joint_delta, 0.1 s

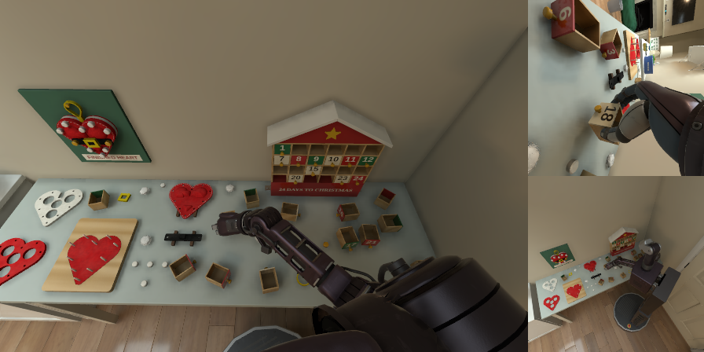R joints 3 16 -19 94 -143 45 102, 471 -84 842, 56 -13 -82, 23 97 0, 41, tips 13 12 105, 20 66 105, 5 66 105, -8 34 48, -18 33 44. Torso joints 806. Base. Head -26 52. Camera 119 -34 1520, 56 -27 -78, -44 -90 0

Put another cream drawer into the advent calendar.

R459573538582544522525485t501518497i499490498m500490498r500500500l500500500 B500500500 E501500
